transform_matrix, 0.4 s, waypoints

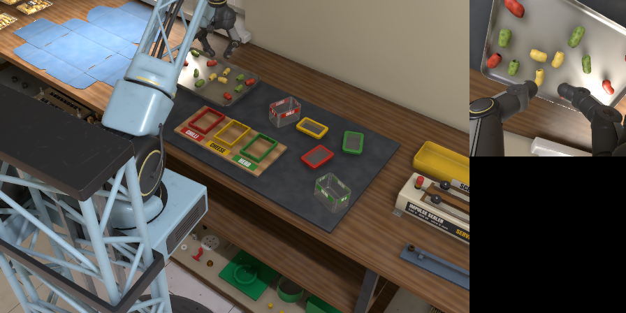R 822 265 116, -1 -1 -100, -25 97 -1, 28, tips 0 -27 176, 30 124 157, 0 24 178, -30 125 157. Base. Camera -445 -563 1119, 61 37 -70, 52 -86 0
matrix: -0.968 -0.251 -0.005 0.822 -0.251 0.968 -0.014 0.265 0.009 -0.012 -1.000 0.116; gripper: 0.028; thumb: 0.000 -0.027 0.176; index: 0.030 0.124 0.157; middle: 0.000 0.024 0.178; ring: -0.030 0.125 0.157
base: 0.000 0.000 0.000

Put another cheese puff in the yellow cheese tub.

matrix: -0.997 -0.077 0.000 0.845 -0.077 0.997 -0.019 0.248 0.001 -0.019 -1.000 0.083; middle: 0.000 0.025 0.178
